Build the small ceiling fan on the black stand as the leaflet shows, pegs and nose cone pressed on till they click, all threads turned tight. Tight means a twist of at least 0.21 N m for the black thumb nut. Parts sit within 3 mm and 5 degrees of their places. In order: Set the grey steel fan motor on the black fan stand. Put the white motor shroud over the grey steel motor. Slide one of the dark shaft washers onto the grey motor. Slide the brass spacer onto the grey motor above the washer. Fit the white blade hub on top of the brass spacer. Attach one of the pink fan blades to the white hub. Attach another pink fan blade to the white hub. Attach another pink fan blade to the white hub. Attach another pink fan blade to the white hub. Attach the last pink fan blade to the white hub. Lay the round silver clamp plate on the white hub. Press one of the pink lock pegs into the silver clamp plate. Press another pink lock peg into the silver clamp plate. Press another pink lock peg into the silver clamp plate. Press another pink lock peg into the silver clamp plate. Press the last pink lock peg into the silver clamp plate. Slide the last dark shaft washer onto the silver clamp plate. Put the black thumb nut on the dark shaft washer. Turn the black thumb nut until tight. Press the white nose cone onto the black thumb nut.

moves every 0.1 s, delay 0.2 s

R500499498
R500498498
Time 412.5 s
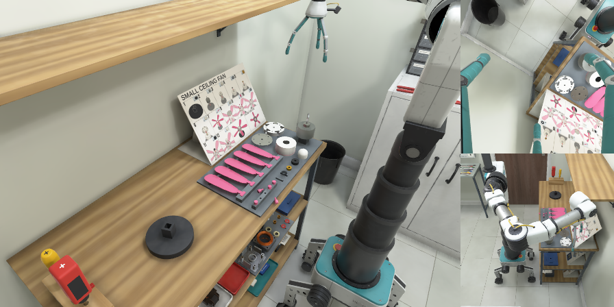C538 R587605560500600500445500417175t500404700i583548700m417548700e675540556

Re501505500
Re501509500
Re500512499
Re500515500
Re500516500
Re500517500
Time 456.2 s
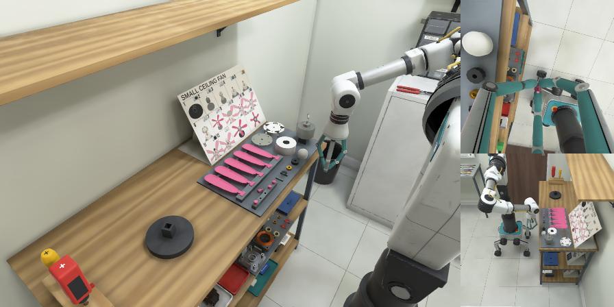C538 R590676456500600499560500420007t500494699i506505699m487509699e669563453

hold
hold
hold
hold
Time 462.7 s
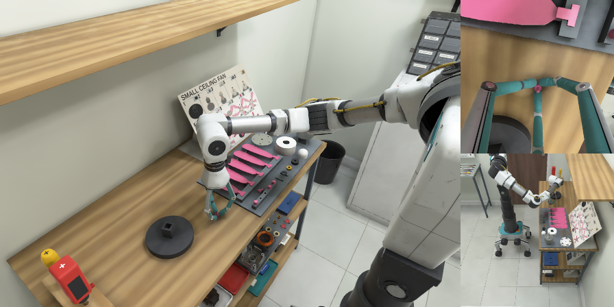C538 R490683403500600500556500417010t500492699i508505699m486510699e572615439

R504476498t500489500i509505500m493503500
R508479497m495501500
R512485495t500495500m499499500
R511492496m502498500
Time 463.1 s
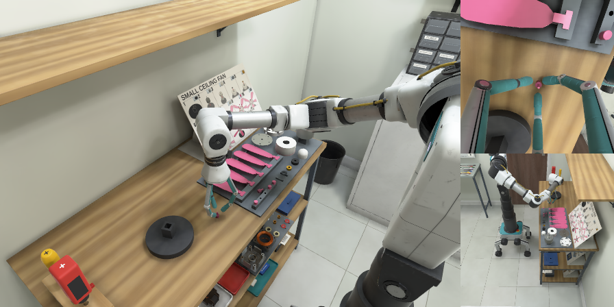C538 R491677403500600500556500417029t500481699i517510699m479513700e572613441

Rm503498500
Rm502499500
hold
hold
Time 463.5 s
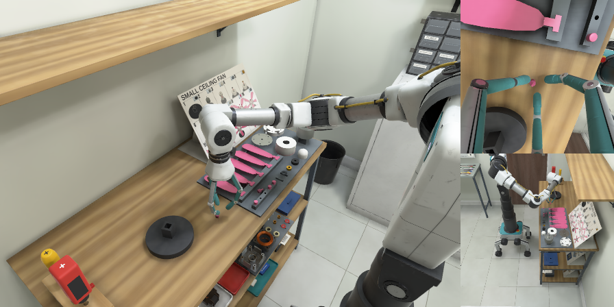C538 R494675402500600500556500417029t500479699i518511699m482510699e573613442

R501500498t500505500i496497500m504498500
R501501498
Rt500505500i496497500m504498500
R501502498t500505500i496497500m504497500
R501502498i496498500m504497500
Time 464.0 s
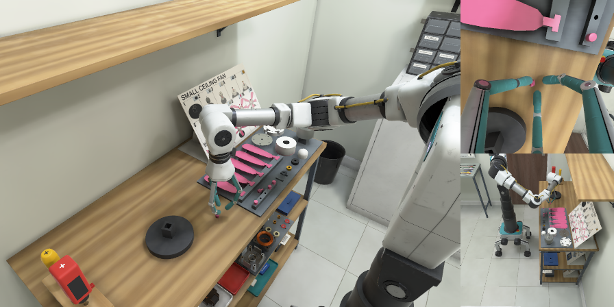C538 R494675402500600500556500417020t500484699i514508699m485509699e573613442

R502502497t500505500i496498500m504498500
R502502497t500505500i496498500m504498500
R502502498t500505500i496498500m504498500
R501503498t500505500i496498500m504498500
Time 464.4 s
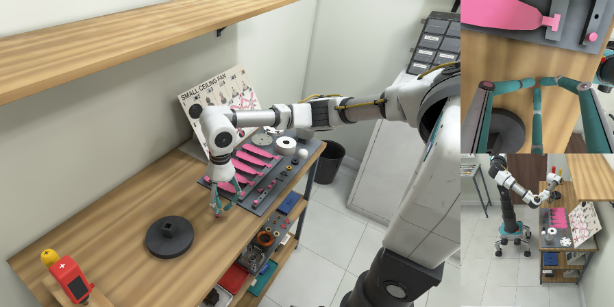C538 R494676402500600500556500417009t500490699i510506699m490506699e573613442

R500505499t500505500i496497500m504498500
R500505499i496497500m504497500
R500505498t500503499i496497499m504497499
R497503498t500506498i493496497m507496497
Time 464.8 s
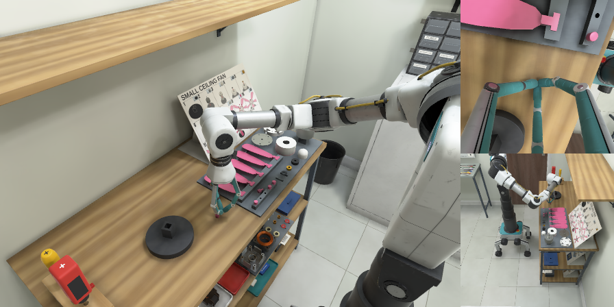C538 R495678402500600500556500417000t500495700i506504700m494504700e574614441

R494501498i493496497m507496497
R491500498
R490499499
R489499499
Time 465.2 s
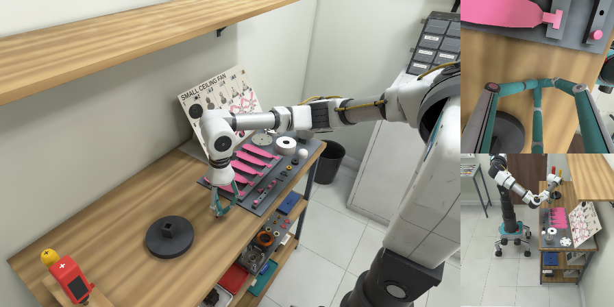C538 R494679401500600500556500417000t500496700i505504700m495504700e573614441

R489499498
R489499498t500513495i484490493m515491493
R490499498t500520491i475485487m525485487
R493495498t500523489i472483484m528483484
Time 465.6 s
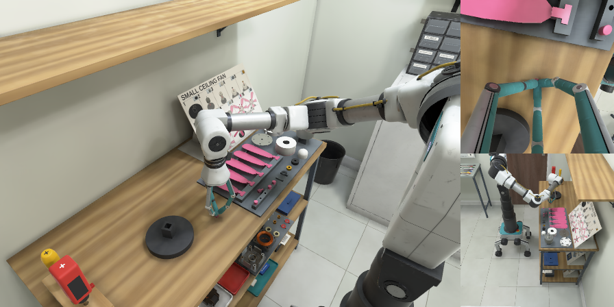C538 R490679401500600500556500417000t500496700i505504700m495503700e571614439

R496491499
R499488499m527483485
R500487499
R500490499
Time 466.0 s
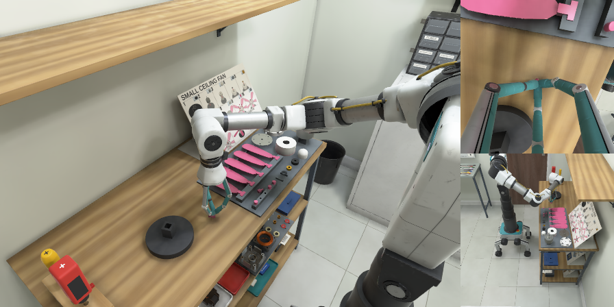C538 R488678401500600500556500417000t500497699i504504700m496504699e568613439

hold
hold
Rt500518492i477485487m523485487
Rt500509496i487492494m513492494
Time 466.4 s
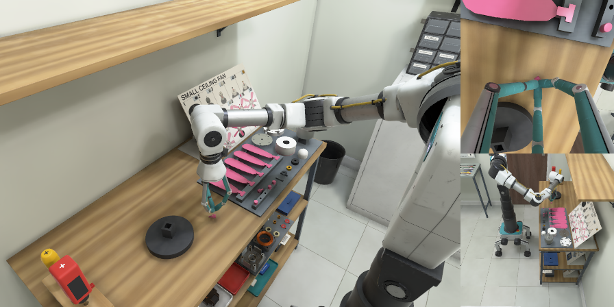C538 R488675401500600500556500417000t500497699i504504700m496504699e568612439

Rt500503499i496497498m504497498
R501498498t500503499
R501492498501500501500t500499499i499499498m501500498
R502485499500500504500t500491500i506503500m494503500
R504485499499499513500t500487500i510506500m490506500
R508489500498498523500t500489501i510506501
R513498500497496535500i505503500
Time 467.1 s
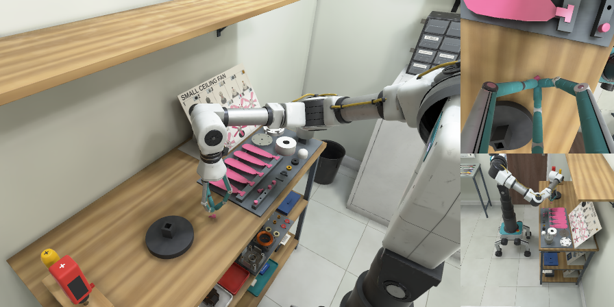C538 R488673401498600500556501417007t500490699i508505699m492506699e570611441

R515503500496495542500
R516507499495494545500
R515507499496495543500i500499500m500499500
R512508499497496535500t500501500
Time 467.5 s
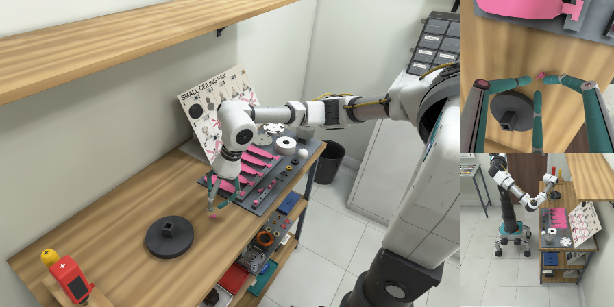C538 R488672402468595496556516419023t500482700i515510700m485510699e589616447

R508508498498497524500
R503505498499498514500
hold
R500501498
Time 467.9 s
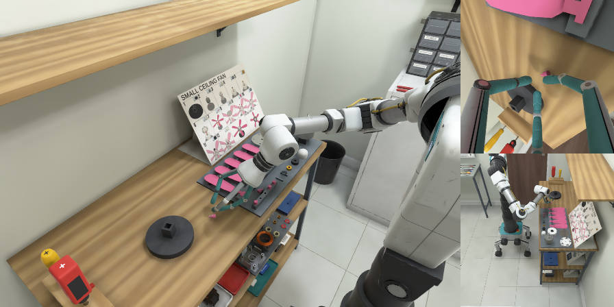C538 R490674402434575490550533420022t500483700i515509700m485509699e617620449

hold
hold
hold
hold
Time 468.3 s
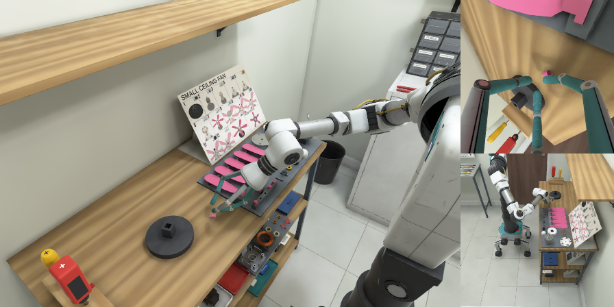C538 R490674401430571489548536420022t500483700i515509700m485509699e621620448

hold
Rt500497500i488493496m498501500
hold
Rt500498500i488493495
Ri488493494
Ri488493494
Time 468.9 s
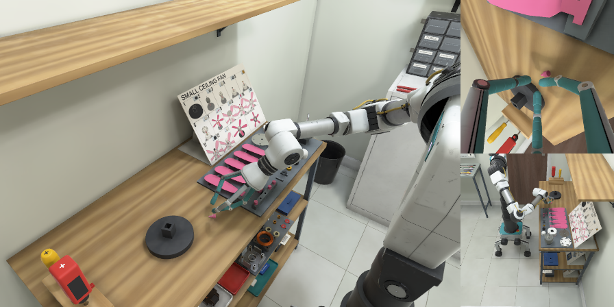C538 R490674401430571489549536420018t500480700i506504697m483510699e621620448

Ri489493494
Ri489494493
Ri489494493
Ri489494492
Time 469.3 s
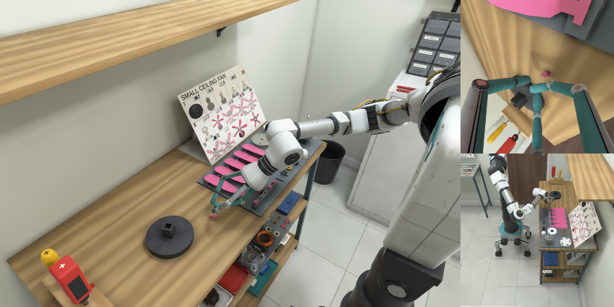C538 R490674401430571489549536420021t500480700i490494688m483510699e621620449

Ri492495493
Ri495497494
Ri497498495
Ri497498495
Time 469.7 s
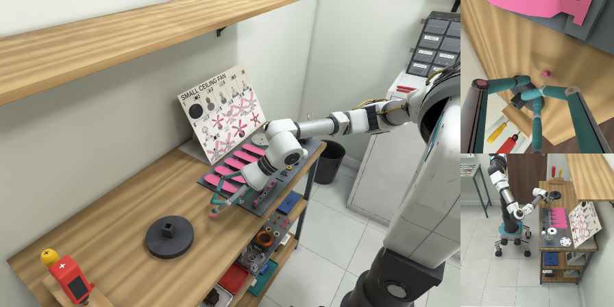C538 R490674401430571489549536420030t500480700i478487679m483510699e621620449

Ri497498495
R500500498
R500504498i499499497
R500511498i499499497
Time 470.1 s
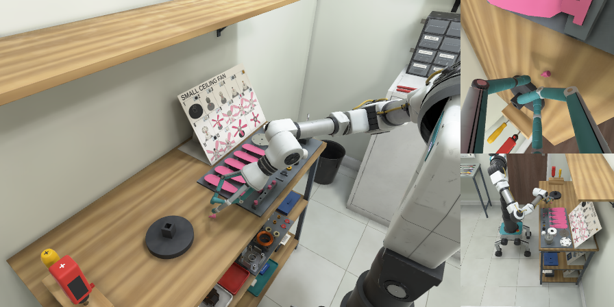C538 R490674401430571489549536420034t500480700i474485673m483510699e621620449

R500518499500499500500i499500497
R500522499i499500497
R500522499i499500497
R500519499i499499497
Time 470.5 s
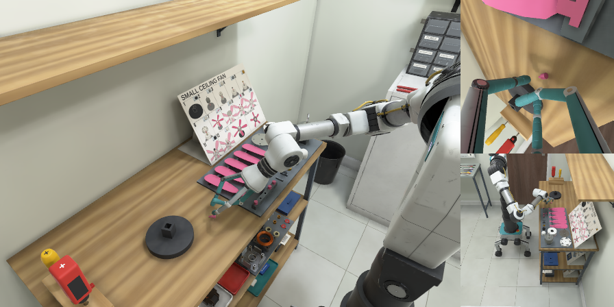C538 R490677401430571489549536420035t500480700i472484669m483510699e621621448

R500513499i499499497
Ri499499497
Ri499499497
Ri499499497
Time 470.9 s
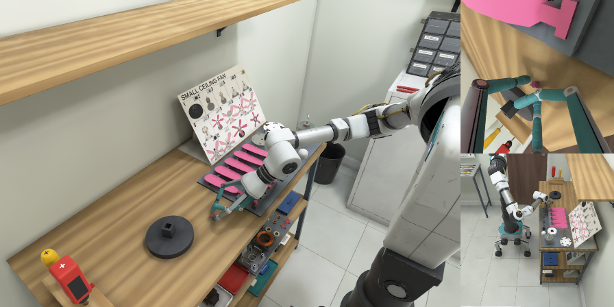C538 R490684401430571488549536421036t500480700i471483665m483510699e622623446

Ri499500497
Ri499500497
Rt500505501i499500497m504498501
Ri499499497
Rt500506500i499499497m505497500
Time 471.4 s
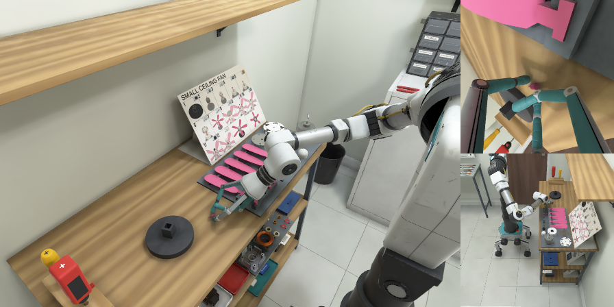C538 R490685401430571488549536421037t500480700i469482659m483510699e622623446

Rt500505499i499500497m505497499
Ri499500497
Rt500503499i499500497m504498499
Rt500504499i500500497m505496499
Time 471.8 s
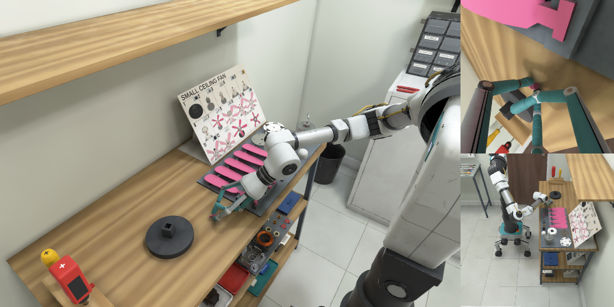C538 R490685401430571488549536421029t500487700i468482655m488507700e622623446

Rt500506499m506495499
Rt500506498m506494498
Rt500507498m506493498
Rt500507497m505492497
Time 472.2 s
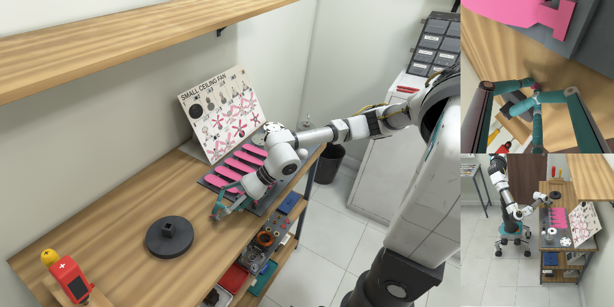C538 R490684401430571488549536421028t500489700i467481652m490507701e622623446

hold
hold
R500495498
R501489498
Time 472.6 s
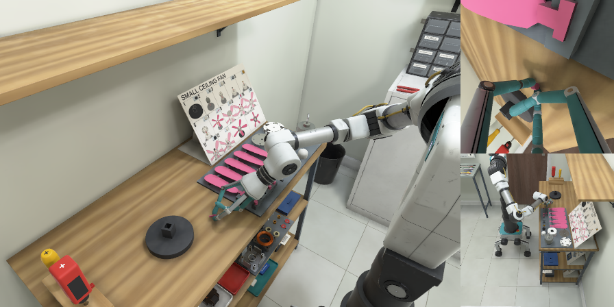C538 R490685401430571488549536421028t500490699i467481652m489507701e622623446

R502481499501499498500
R505475501503498494500
R511474504507495483500
R518478507511492472500
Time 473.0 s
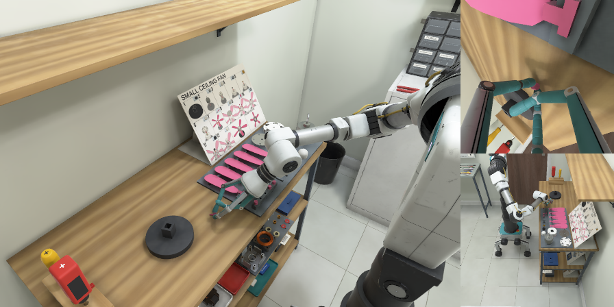C538 R491681401431571489550536421028t500490699i467482652m489507701e622623447

R523481509515489463500e441472518
R527485510517488458500e429471513
R529486510518487456500
R530487511519487455500
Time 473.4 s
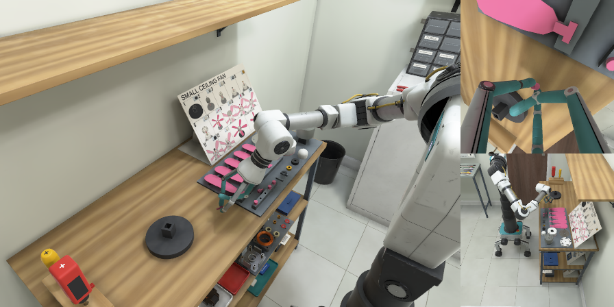C538 R497676404454589494565528430028t500490699i468482652m489507701e611617451

R530488510519486454500e420470492
R530489509519486454500e419460490
R530490509519487454500e420452486
R530491510520487455500e424450481
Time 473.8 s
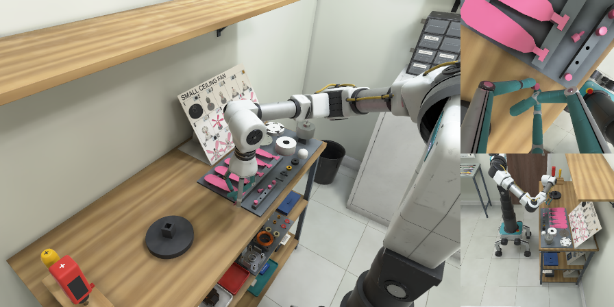C538 R510674409500600510583506444028t500490699i468482652m489507701e587609451

R529493511519488457500e431455475
R526496510517489462500e438459471
R519503508512493472500e454469475
R512509505508496484500e469479481
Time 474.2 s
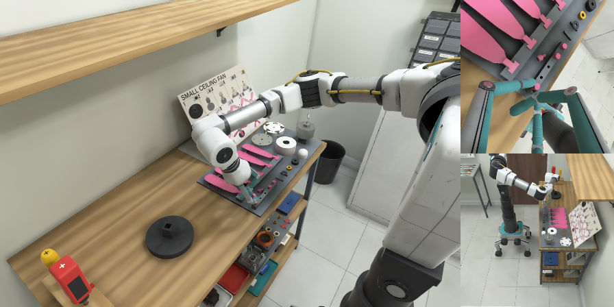C538 R522671414542585533586475455028t500490699i468482652m489507701e562594445

R506509503e484489489
R503506501
R501502500500500499500
hold
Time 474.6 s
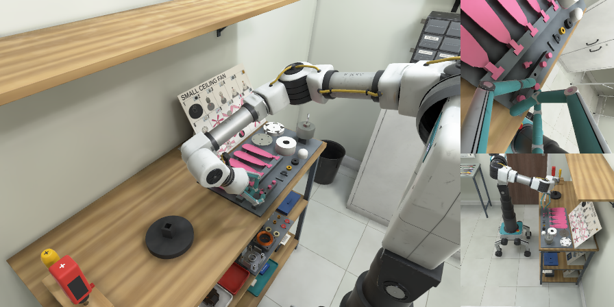C538 R526672417555572543582463456028t500490699i468482652m489507701e550585438

hold
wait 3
R500499499499500499500
R499500499497500497500e497498498
R498501500495500494500
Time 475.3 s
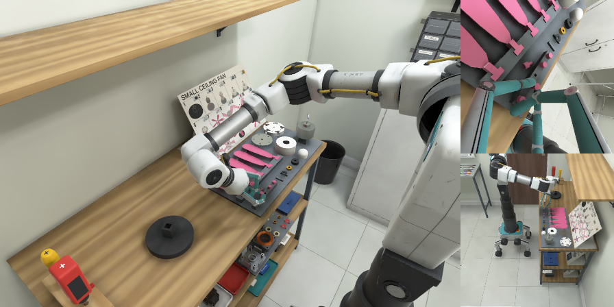C538 R527673417556571543582462456028t500490699i468482652m489507701e550586438

R497501500493500493500e493495495
R498502500494500493500
R499502500e494493496
R499503500e494493496
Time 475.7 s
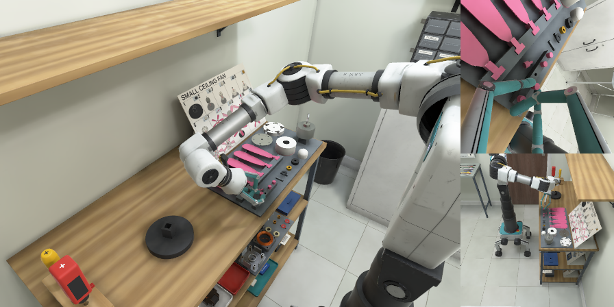C538 R526673417559570539580456458028t500490699i468482652m489507701e548585437

R500503499e495493497
R500504499e495493497
R501505499e496496497
R500506499e497497497
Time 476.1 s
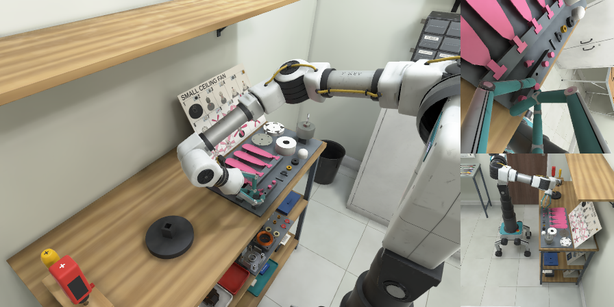C538 R526674417562569537578452459028t500490699i468482652m489507701e546583435

R500505499e498499498
hold
hold
hold
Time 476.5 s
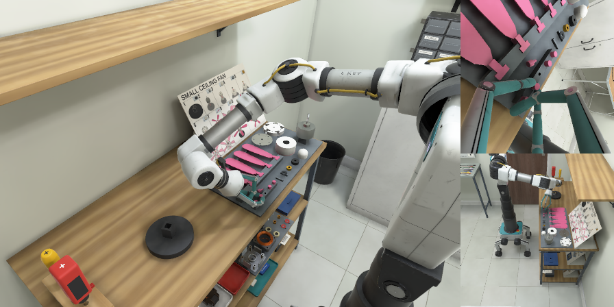C538 R526676417562569537578452459028t500490699i468482652m489507701e545582434

hold
hold
hold
hold
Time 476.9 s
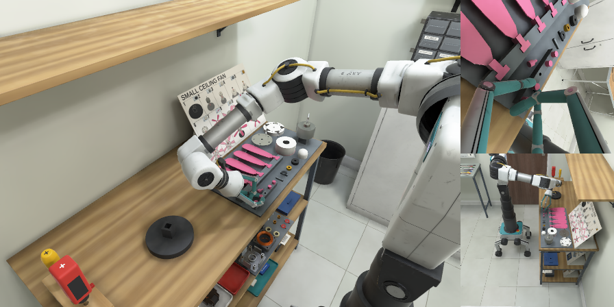C538 R526677417562569537578452459027t500490699i468482652m488507701e545582434

hold
hold
hold
hold
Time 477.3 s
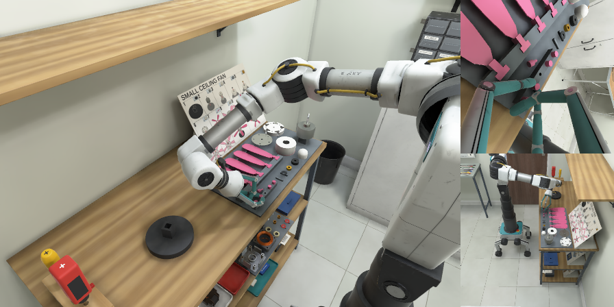C538 R526677417562569537578452459027t500491699i468482652m488507701e545582434

hold
hold
hold
hold
Rt500496500m496501499
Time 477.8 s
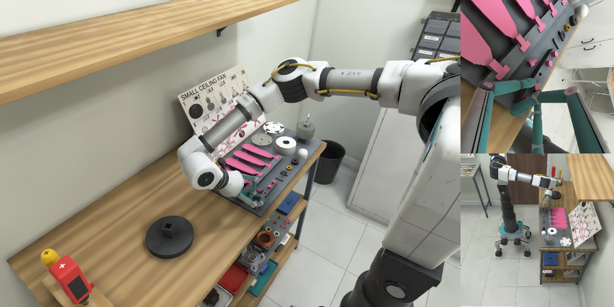C538 R526677417562569537578452459027t500491699i468482652m488507701e545582434

Rt500497499
Rt500497499m496500499
Rt500496500m499500499
Rt500497501m501500500
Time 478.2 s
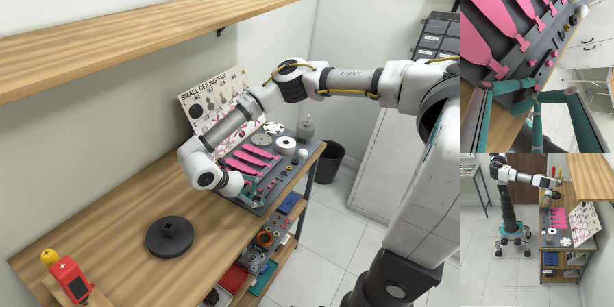C538 R526677417562569537578452459031t500488698i468482652m485508700e545582434

Rm502500500
Rt500500501
hold
Rm501500500
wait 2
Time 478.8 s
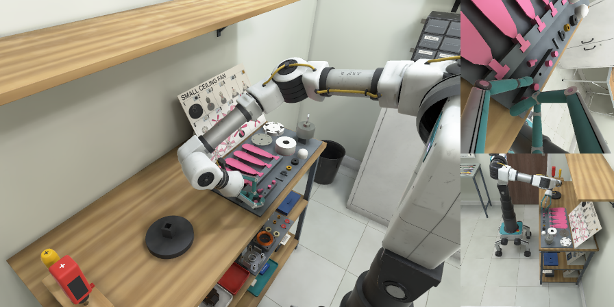C538 R526677417562569537578452460033t500485699i468482652m486508699e545582434

hold
R500489498t500496500i523513531m497501500e498488501
R501478500500501501500t500491500i554531548m492504500e499477505
R505464507501505503500t500486500i554531538m488507500e508467516
R512457518502511505500t500484500i539522515m486508500e519457527
R524458536505522510500t500484500i521512502m485509500e537453541
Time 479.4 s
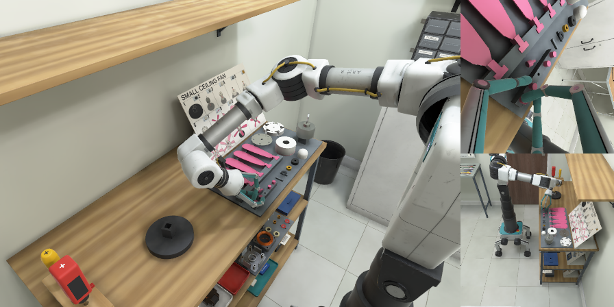C538 R526674417562569537578452459019t500480699i492496685m483509699e544579434

R534464553507533515500t500484500i516509500m485509500e561454554
R543471565509541518500t500485500i514508500m486508500
R547474571509544520500
R549476572509545520500
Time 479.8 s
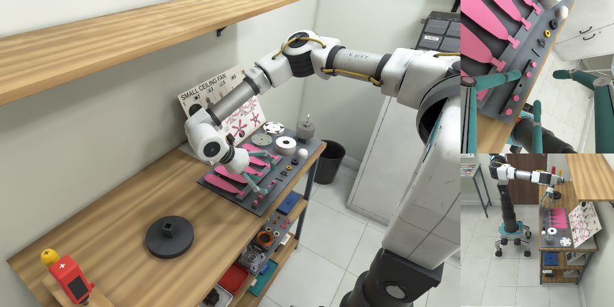C538 R531662426561574529573462443069t500458699i535520699m464521699e554565446

R549476571510545521500e613486540
R549476570510545521500e615491528
R549476570510545521500e615495517
R550476571510545520500
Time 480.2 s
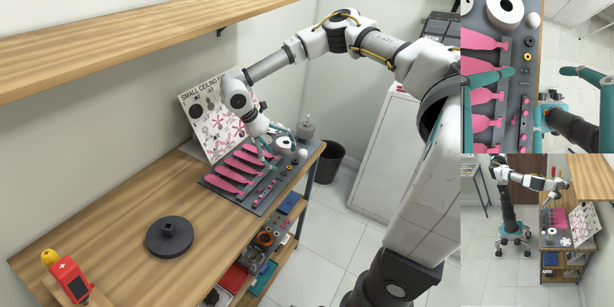C538 R545656448552585508543482412089t500449699i544525699m456525699e586556464

R551476570510545520500
R551477570510545520500
R551478568510545520500
R549482566510543520500
